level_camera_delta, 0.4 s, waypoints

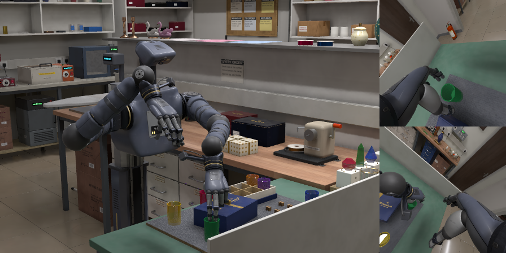R -72 381 1619, 0 100 0, 67 0 -74, 96, tips 15 -12 123, 21 106 124, 4 106 125, -13 107 122, -28 104 102. L 63 626 1608, -1 100 0, -8 0 100, 77, tips 16 -1 124, 24 -93 126, 7 -93 126, -10 -40 66, -21 -40 59. Base. Camera 737, 0 21 98, 100 1 0

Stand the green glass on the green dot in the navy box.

L501523499500500499488t499493500i500506500m500508500r500500500l500500500 B500500500
